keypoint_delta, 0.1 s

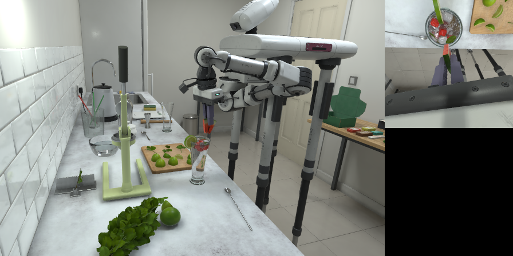R 69 243 877, 12 99 7, -55 1 83, 9. Base. Camera 1376, 1 30 96, 100 -4 0

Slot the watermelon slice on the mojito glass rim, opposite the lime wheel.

R507516505496501502502501495 B500500500
